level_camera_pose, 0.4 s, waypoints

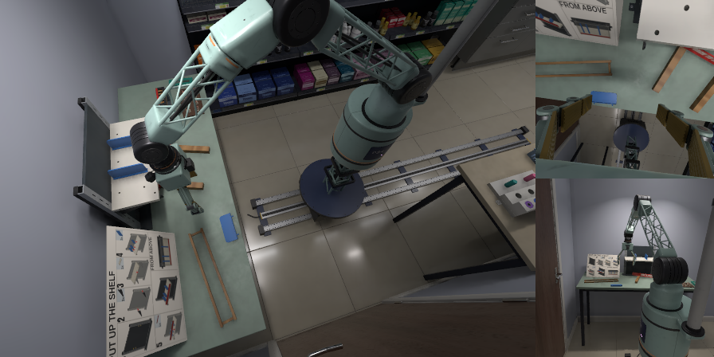R -257 891 387, 13 99 1, -29 3 96, 150. Base. Camera 1121, 2 89 45, 100 -2 0
R436723347513599501471503596150 B500500500

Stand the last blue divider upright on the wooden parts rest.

R454751331553583517468501595150
